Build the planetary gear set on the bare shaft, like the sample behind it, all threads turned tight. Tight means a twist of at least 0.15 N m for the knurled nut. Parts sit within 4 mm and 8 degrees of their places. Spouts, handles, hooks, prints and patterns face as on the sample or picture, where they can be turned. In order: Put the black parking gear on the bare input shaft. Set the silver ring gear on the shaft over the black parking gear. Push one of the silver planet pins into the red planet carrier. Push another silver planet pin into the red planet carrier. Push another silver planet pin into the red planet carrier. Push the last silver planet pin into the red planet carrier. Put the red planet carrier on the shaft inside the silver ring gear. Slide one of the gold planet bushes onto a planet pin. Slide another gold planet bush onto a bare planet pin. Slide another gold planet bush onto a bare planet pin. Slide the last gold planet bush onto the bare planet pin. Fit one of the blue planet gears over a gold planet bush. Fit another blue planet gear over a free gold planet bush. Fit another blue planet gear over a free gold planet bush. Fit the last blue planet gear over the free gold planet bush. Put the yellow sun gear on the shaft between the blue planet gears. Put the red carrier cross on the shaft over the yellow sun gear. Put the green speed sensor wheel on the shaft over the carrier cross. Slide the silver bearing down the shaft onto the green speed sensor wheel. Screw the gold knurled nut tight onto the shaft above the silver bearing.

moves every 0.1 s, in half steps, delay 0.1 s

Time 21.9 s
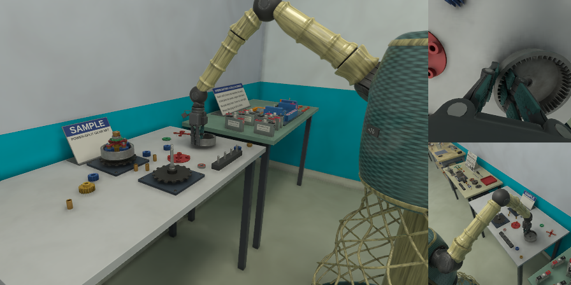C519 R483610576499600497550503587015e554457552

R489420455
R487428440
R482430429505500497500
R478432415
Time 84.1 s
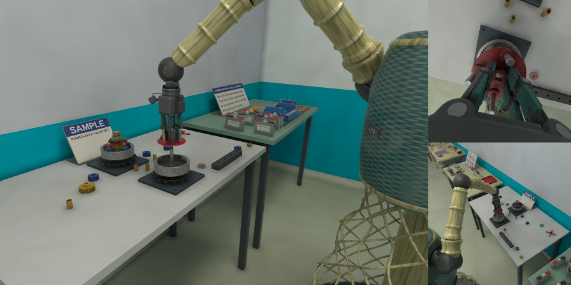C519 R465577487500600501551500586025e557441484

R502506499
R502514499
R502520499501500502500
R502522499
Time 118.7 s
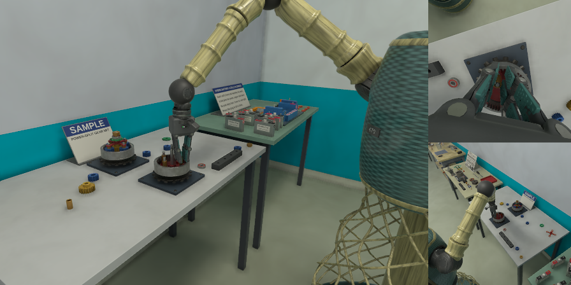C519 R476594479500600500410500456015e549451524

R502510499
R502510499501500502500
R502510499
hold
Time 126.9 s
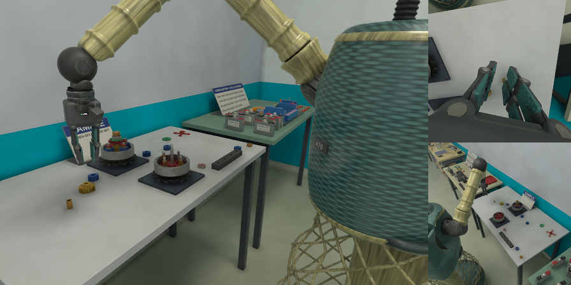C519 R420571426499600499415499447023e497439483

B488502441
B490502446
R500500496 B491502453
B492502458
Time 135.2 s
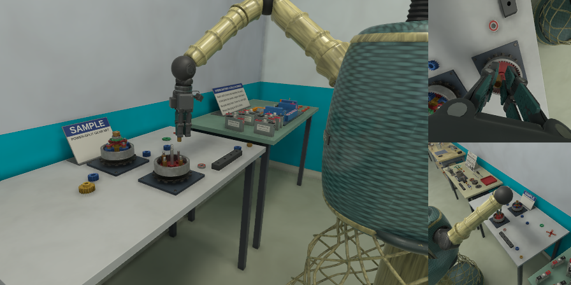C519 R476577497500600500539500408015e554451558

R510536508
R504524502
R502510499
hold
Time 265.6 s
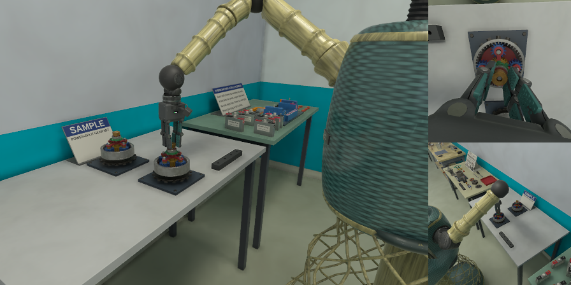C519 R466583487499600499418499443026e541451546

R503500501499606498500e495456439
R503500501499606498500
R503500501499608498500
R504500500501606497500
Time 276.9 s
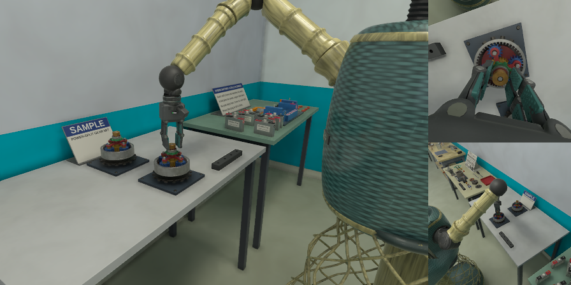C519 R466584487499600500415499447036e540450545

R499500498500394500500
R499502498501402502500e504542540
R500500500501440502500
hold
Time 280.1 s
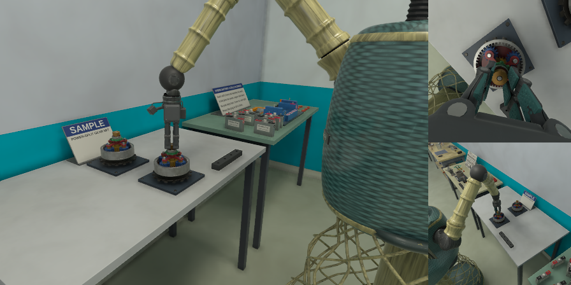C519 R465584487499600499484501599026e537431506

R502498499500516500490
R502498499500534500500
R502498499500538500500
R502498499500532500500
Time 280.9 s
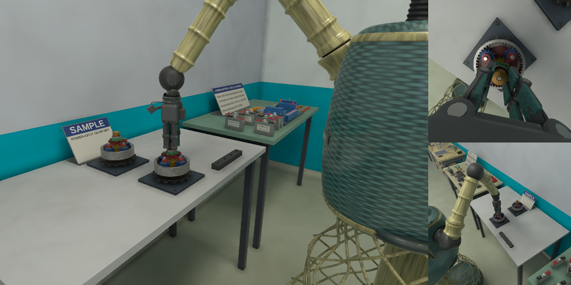C519 R465584487499600500510501599026e537429500

hold
R502500499500500500500
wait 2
R502500499500504500500
R502500499500506500500
R502500499500506500500
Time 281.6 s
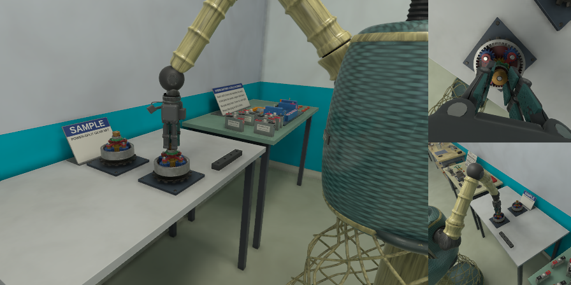C519 R465584487499600500510501599026e537429500

hold
hold
R502500499500506500524
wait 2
R500498500
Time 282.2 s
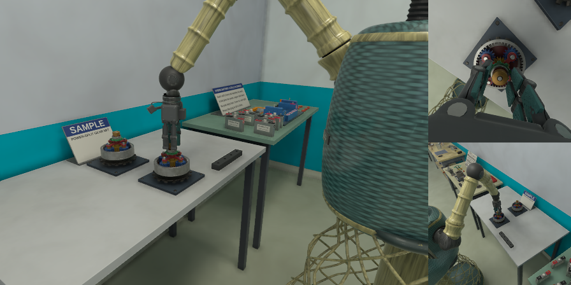C519 R466584487499600500511501599049e537429500

R500496500
R500490500
R500478500
R500460500
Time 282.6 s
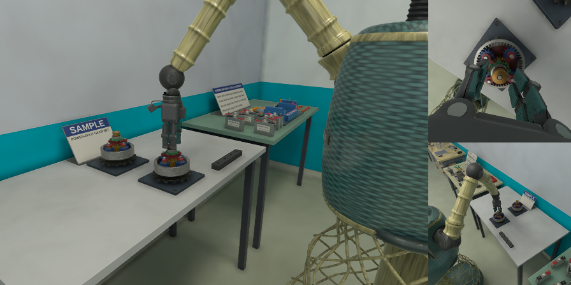C519 R466582487499600500513501599050e538429499

R502446499
R506438499
R513438499
R524430497
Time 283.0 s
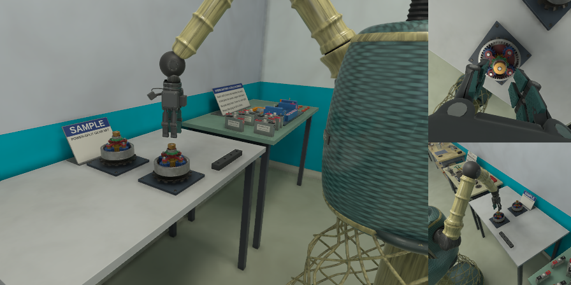C519 R466571487499600500513501599050e545423500

R531426497
R535430495
R531444497e555472509
R521462499e539482509
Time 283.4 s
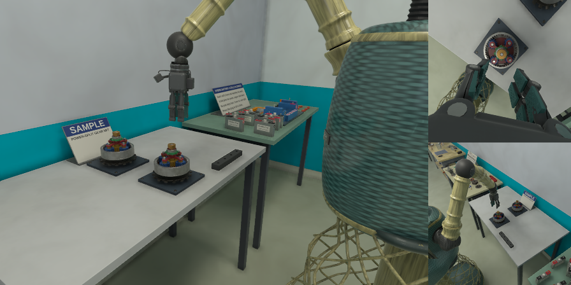C519 R473556486498600500513501599050e558415500

R512478500
hold
R501498497
hold
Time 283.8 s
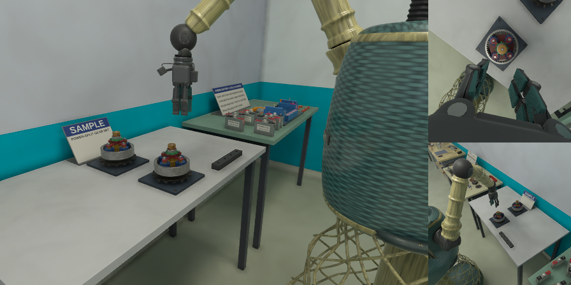C519 R475551486499600500513501599050e564412501

hold
hold
hold
hold
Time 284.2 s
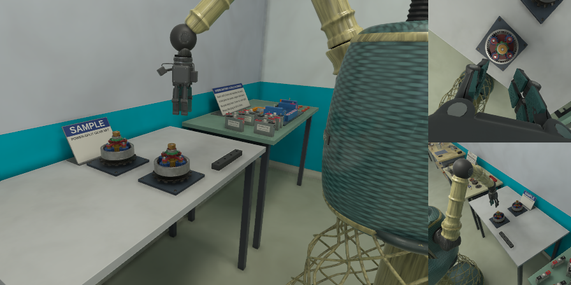C519 R475551486499600500513501599050e563412501

hold
hold
hold
hold
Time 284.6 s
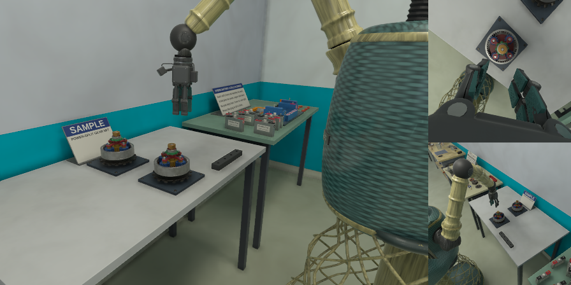C519 R475551486499600500513501599050e563412501

done
